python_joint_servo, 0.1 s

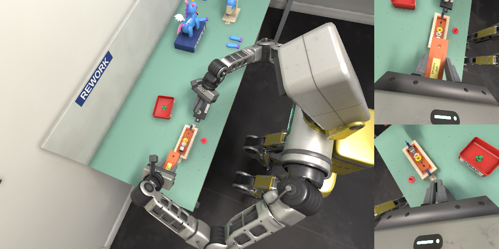R joints 49 37 -51 112 -114 71 -4, 460 -46 96, 29 57 -77, 89 -45 -1, 7. L joints 44 45 -24 88 93 -100 117, 471 237 123, -2 -63 -78, -100 3 0, 40. Torso joints 364. Base. Camera 260 350 958, 23 -33 -92, -93 -35 -10
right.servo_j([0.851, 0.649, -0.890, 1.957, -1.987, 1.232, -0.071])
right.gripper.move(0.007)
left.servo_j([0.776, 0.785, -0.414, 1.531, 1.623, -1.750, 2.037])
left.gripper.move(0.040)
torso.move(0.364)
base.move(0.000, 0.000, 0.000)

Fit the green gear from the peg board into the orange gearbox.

right.servo_j([0.908, 0.489, -0.957, 1.866, -2.035, 1.250, -0.063])
right.gripper.move(0.000)
left.servo_j([0.775, 0.786, -0.413, 1.531, 1.624, -1.750, 2.037])
left.gripper.move(0.030)
